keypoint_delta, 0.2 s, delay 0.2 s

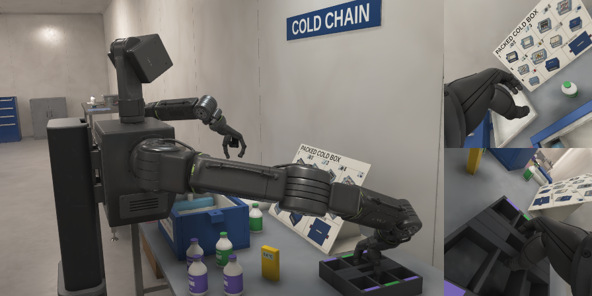R 354 529 1006, 0 100 0, -34 0 94, 49, tips 13 7 105, 20 68 105, 5 68 105, -9 34 55, -18 33 50. L 32 304 1480, 0 100 0, -94 0 -35, 34, tips 12 -16 104, 20 -62 105, 5 -63 105, -8 -34 55, -18 -33 50. Base. Camera 563, -1 18 98, 100 4 0

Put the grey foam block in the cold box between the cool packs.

R500500500492500521508500479t503536491i499481496m499482495r500500496l500500496 L500500500496500498504500501t500500500i500500500m500500500r500500500l500500500 B500500500
